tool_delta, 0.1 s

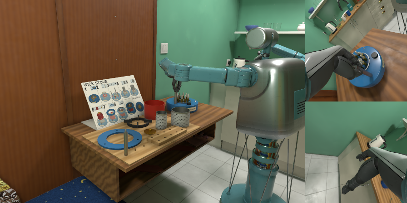R 888 254 1853, 0 100 0, -13 0 99, 96, tips 15 -12 123, 21 106 124, 4 106 125. L 178 366 1522, 2 100 0, -75 2 -66, 9, tips 16 -33 124, 22 -55 126, 4 -58 125. Base. Camera 538, 0 29 96, 100 -2 0

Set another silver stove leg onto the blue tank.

R500500500 L500502502499502559491t500490497i499506497m501504498 B500500500
